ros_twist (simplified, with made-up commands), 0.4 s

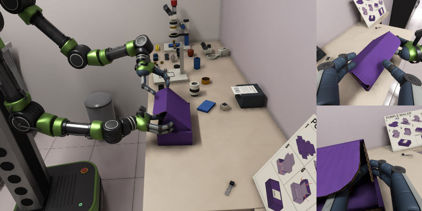R 675 -319 865, 96 -27 -10, -28 -96 -9, 0, tips 0 -5 142, 12 8 143, -12 11 146. L 667 -153 950, 44 -71 -55, -90 -40 -20, 60, tips 0 39 145, 12 -38 147, -12 -38 146. Base. Camera 535 -1136 1482, 10 84 -53, 98 -16 -8

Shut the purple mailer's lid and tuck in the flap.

right_twist: {linear: {x: -0.024, y: -0.002, z: 0.000}, angular: {x: 0.00, y: 0.00, z: 0.00}}
right_gripper: {position: 0.003}
right_thumb: {thumb_x: 0.000, thumb_y: -0.038, thumb_z: 0.016}
right_index: {index_x: 0.000, index_y: 0.045, index_z: 0.018}
right_middle: {middle_x: 0.000, middle_y: 0.025, middle_z: 0.007}
left_twist: {linear: {x: 0.026, y: -0.042, z: -0.058}, angular: {x: 0.15, y: 0.10, z: -0.31}}
left_gripper: {position: 0.060}
left_thumb: {thumb_x: 0.000, thumb_y: 0.000, thumb_z: 0.000}
left_index: {index_x: 0.000, index_y: 0.000, index_z: 0.000}
left_middle: {middle_x: 0.000, middle_y: 0.000, middle_z: 0.000}
cmd_vel: {linear: {x: 0.000, y: 0.000}, angular: {z: 0.000}}
